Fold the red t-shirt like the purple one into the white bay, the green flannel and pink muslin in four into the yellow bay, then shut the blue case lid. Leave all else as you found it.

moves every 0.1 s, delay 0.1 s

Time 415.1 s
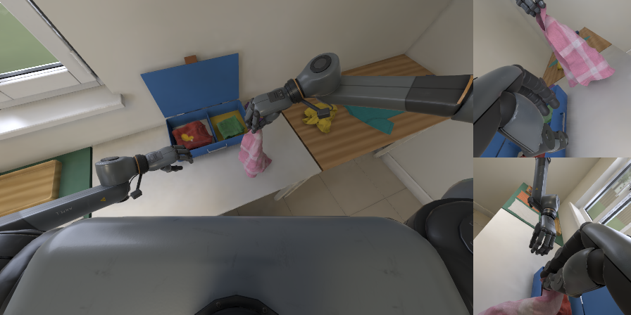C563 R514599330471596495407471479000t514541624i524549624m506552626r487548621e615538288 L450639317535591523424542451034t517478624i526428625m506428625r485427621e374560233 E500563

R499497501501486496500
R499497501501487496500
R498497501500487497500
R498497500500487497500
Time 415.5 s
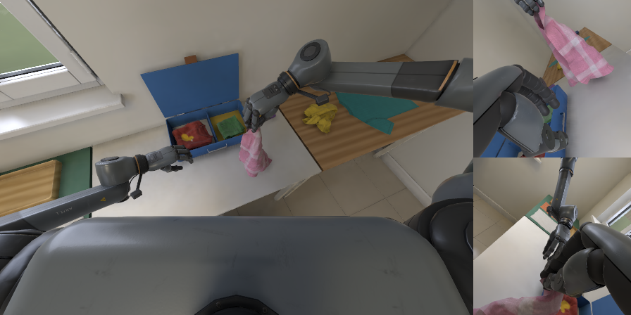C563 R514598330478597491412476459000t514541624i524549624m506552626r487548621e610537294 L450639317535591523424542451034t517478624i526428625m506428625r485427621e374560233 E500563

R499497500501486497500
R499497501502486497500
R499497501502486498500
R498497500502486499500
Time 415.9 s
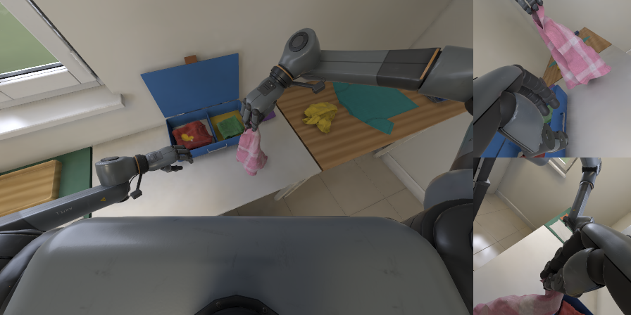C563 R514597330484598488421480441000t514541624i524549624m506552626r487548621e604537300 L450639317535591523424542451034t517478624i526428625m506428625r485427621e374560233 E500563

R498497500502487498500e488496510
R499497500502487498500
R499497500502486498500
R499497500502486498500
